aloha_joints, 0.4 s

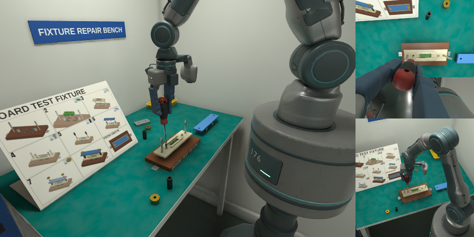R joints 30 23 122 1 34 -142, 418 -221 206, 1 0 -100, -93 -36 -1, 30. Torso joints 258. Base. Camera 589 408 483, -29 -85 -43, -95 32 0
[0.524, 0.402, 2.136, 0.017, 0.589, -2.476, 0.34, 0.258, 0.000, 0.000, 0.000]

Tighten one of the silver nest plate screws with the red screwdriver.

[0.514, 0.409, 2.147, 0.008, 0.571, -2.067, 0.24, 0.257, 0.000, 0.000, 0.000]
